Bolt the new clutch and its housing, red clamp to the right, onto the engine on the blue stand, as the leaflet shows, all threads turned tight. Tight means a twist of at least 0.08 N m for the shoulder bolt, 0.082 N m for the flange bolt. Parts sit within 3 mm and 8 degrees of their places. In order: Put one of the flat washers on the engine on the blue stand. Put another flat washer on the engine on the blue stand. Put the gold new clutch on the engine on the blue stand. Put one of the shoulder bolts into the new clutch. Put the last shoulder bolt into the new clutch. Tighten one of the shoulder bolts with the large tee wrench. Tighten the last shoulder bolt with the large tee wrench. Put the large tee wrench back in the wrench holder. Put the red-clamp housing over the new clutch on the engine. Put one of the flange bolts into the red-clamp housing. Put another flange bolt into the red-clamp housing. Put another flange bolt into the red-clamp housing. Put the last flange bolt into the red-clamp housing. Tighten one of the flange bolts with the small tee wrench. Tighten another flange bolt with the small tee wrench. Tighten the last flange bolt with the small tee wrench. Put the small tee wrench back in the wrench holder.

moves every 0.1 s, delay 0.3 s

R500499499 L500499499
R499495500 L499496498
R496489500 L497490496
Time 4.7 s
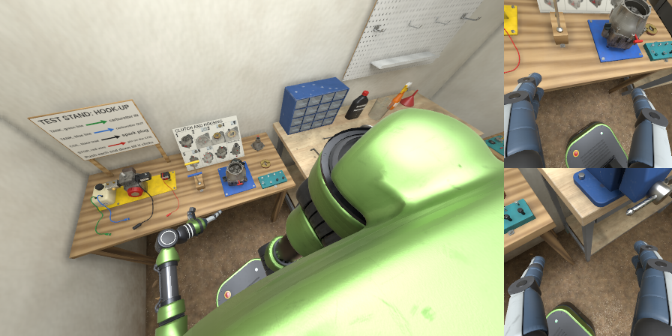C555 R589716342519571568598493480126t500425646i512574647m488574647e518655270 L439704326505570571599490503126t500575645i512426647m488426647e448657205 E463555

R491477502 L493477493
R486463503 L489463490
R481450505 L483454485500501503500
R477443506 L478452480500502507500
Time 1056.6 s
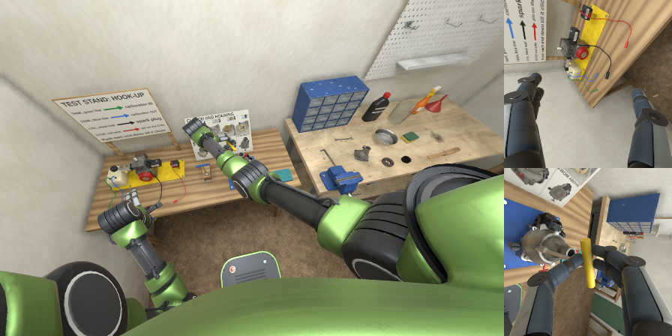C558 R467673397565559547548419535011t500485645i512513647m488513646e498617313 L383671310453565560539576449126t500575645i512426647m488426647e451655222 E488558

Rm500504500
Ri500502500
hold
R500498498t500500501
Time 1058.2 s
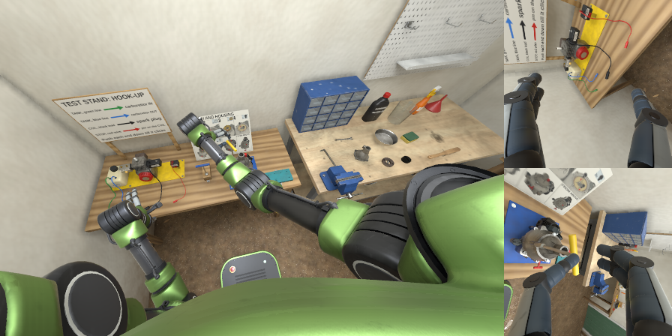C558 R464660393554559560540420544026t500478646i512521647m488521646e502626307 L383671310453565560539576449126t500575645i512426647m488426647e452655222 E488558

R518499491501434500500
R518500494501434500500
R518499498501434500500
R518499501501433500500
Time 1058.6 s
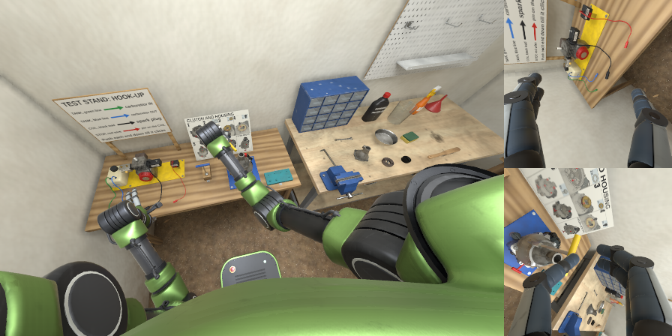C558 R467659390508559580506420559026t500478646i512521647m488521646e517642295 L383671310453565560539576449126t500575645i512426647m488426647e451655222 E488558

R517499504500433500500
R516499507500433500500
R514499510500433500500
R512499512501433500500
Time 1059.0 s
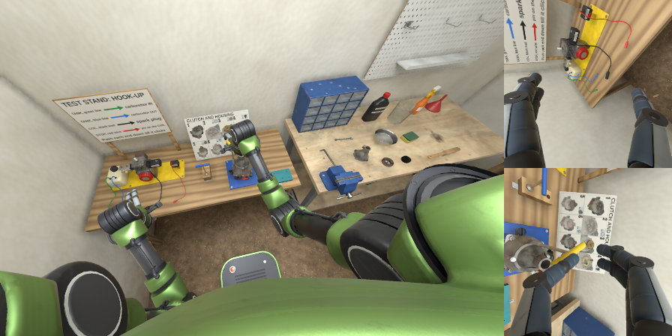C558 R471659389449559563463419546026t500478646i512521647m488521646e530647293 L383671311453565560539576449126t500575645i512426647m488426647e451655223 E488558

R510499514501434500500
R507501513501440500500
R504505511500450500500
R502511506500464500500
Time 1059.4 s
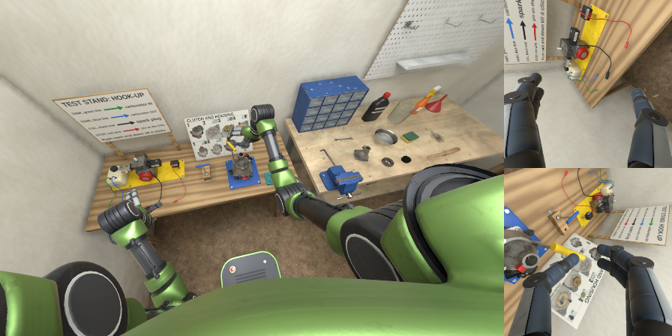C558 R474659391420559508441419506026t500478646i512521647m488521646e533639309 L383671310453565560539576449126t500575645i512426647m488426647e451655222 E488558

R501517502500478499500
R501521499501488499500
R500522498501493499500
R498520497
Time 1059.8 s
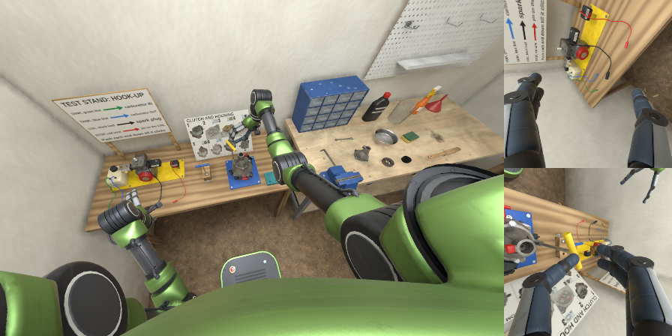C558 R476661395429558460450419471026t500478646i512521647m488521646e530620328 L383671310453565560539576449126t500575645i512426647m488426647e451655222 E488558

R495516495
R493512494
R493509493
R495505494
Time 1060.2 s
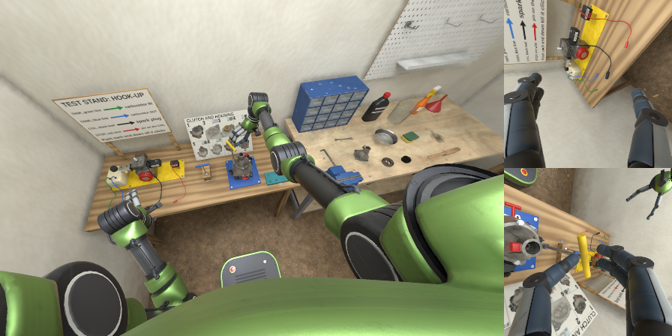C558 R476668395435559452453419465026t500478646i512521647m488521646e528614332 L383671310453565560539576449126t500575645i512426647m488426647e451655222 E488558

hold
hold
hold
hold
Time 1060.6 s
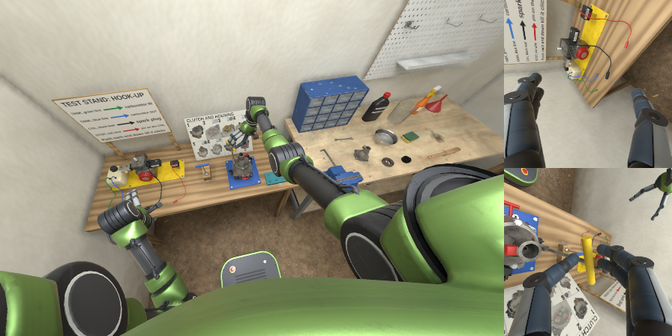C558 R474672393435559452453419465026t500478646i512521647m488521646e527615331 L383671310453565560539576449126t500575645i512426647m488426647e451655222 E488558

hold
hold
R500500498
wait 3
Rt500505500i500496500m500497500
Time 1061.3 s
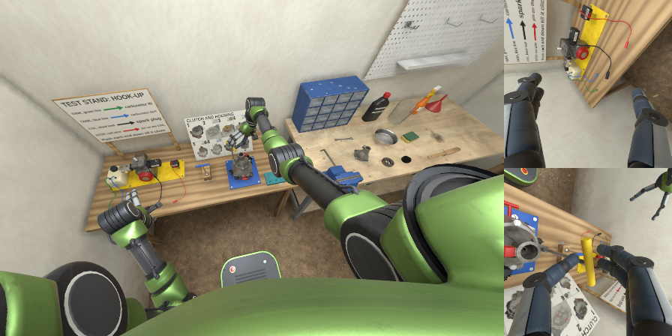C558 R474673393435559452453419465026t500478646i512521647m488521646e527616331 L383671310453565560539576449126t500575645i512426647m488426647e451655222 E488558

Rt500506500i500495500m500496500
Rt500506500i500495500
Rt500506500i500495500m500496501
Rt500506500i500495500m500496501
Rt500506500i500495500m500495500
Rt500500499i500499500m500494500
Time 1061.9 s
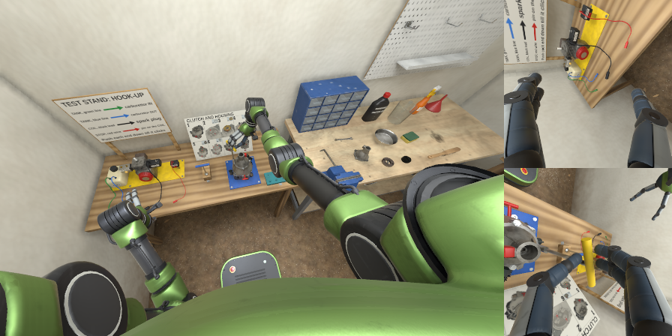C558 R473673393435559452453419465017t500484646i512517647m488518646e527616331 L383671310453565560539576449126t500575645i512426647m488426647e451655222 E488558

Rt500507497i500494498m500494498
Rt500517491i500486494m500487494
Rt500527485i500479490m500480490
R501499498500501500500t500528483i500478489m500479489
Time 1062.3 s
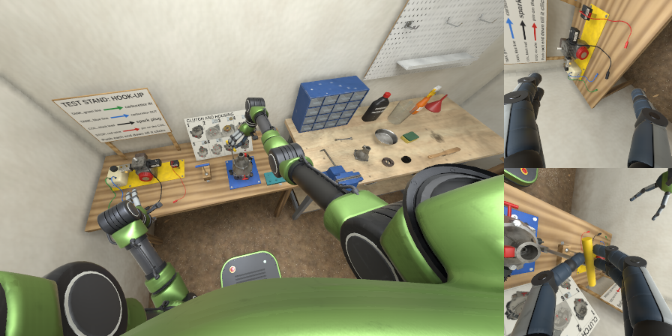C558 R473673393435559452453419465011t500487646i512515648m488515648e527616331 L383671310453565560539576449126t500575645i512426647m488426647e451655222 E488558

R501498497500508500500t500527485m500479490
R500498495500517501500
R499499493500528501500
R498499491500537501500
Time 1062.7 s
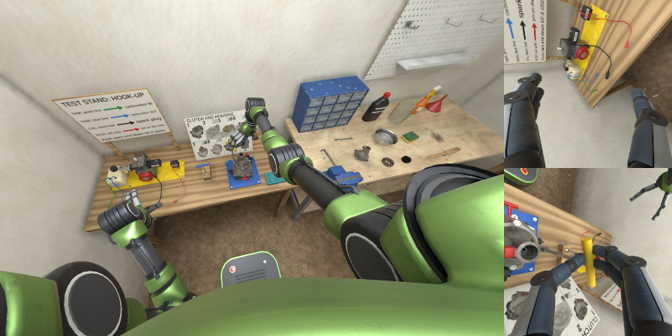C558 R473673393435559452452419465008t500489645i512513646m488513646e527617330 L383671310453565560539576449126t500575645i512426647m488426647e451655222 E488558

R497499491500546500500
R496499490500552500500
R494499492500555501500
R493499493500557501500
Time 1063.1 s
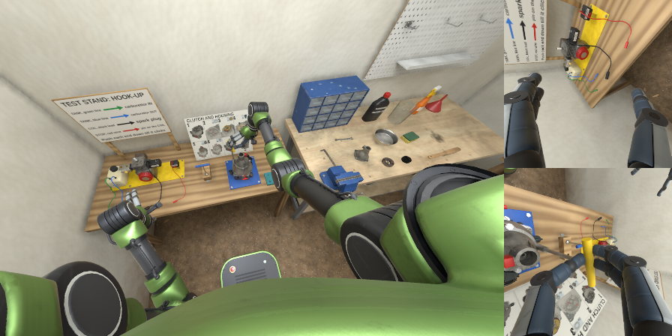C558 R472673391423559477444419482008t500489645i512513646m488513646e531633316 L383671310453565560539576449126t500575645i512426647m488426647e451655222 E488558

R492499495499558501500
R491499496499558501500
R491499498500558501500
R491499500500558501500
